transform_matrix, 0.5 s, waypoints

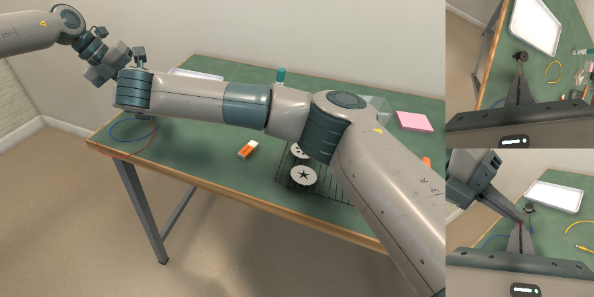R 655 340 36, 69 36 -63, 30 -93 -21, 4. L 693 360 30, 19 -54 -82, 25 -78 57, 4. Camera 136 21 426, 70 15 -69, 21 -98 0
right matrix: 0.661 0.297 0.690 0.655 0.044 -0.932 0.359 0.340 0.749 -0.207 -0.629 0.036; gripper: 0.004
left matrix: 0.948 0.252 0.192 0.693 0.317 -0.780 -0.539 0.360 0.014 0.572 -0.820 0.030; gripper: 0.004

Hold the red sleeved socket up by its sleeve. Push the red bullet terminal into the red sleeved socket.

right matrix: 0.654 0.297 0.696 0.665 0.038 -0.932 0.361 0.343 0.756 -0.209 -0.620 0.036; gripper: 0.000
left matrix: 0.951 0.252 0.177 0.686 0.308 -0.779 -0.546 0.356 0.001 0.574 -0.819 0.029; gripper: 0.000
